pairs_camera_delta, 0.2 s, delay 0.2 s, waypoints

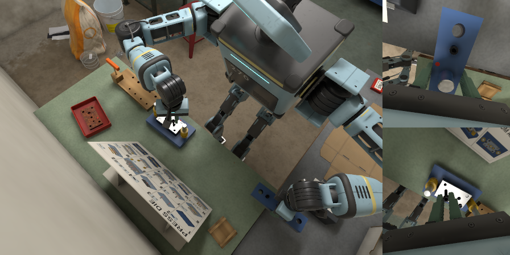R -70 -28 897, -4 43 90, -100 4 -6, 12. L 313 284 827, -5 45 89, -63 68 -38, 56. Base. Camera 938, 4 -44 -89

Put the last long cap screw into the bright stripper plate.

R: position x=+2 y=+5 z=+7 rotation rx=-0.2 ry=-2.3 rz=-4.4 grip=-3 | L: position x=+0 y=-5 z=-9 rotation rx=+0.5 ry=-0.2 rz=-0.3 grip=-10 | base forward=-1 left=+0 turn_left=+0.0
